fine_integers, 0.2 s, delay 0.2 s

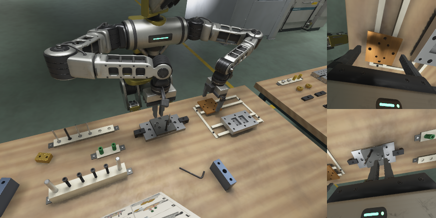R 394 -125 136, 1 0 -100, -1 -100 0, 14. L 338 206 50, 0 0 -100, 100 -3 0, 110. Base. Camera 813 -338 627, -62 35 -70, 42 90 8
39368,-12546,13628,31403,-224,96,1447,33798,20618,4954,22512,21874,37,10995,0,0,0

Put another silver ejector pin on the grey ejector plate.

35600,-22784,14040,31383,-228,35,1447,33786,20603,4968,22514,21878,48,10995,-10,2,1
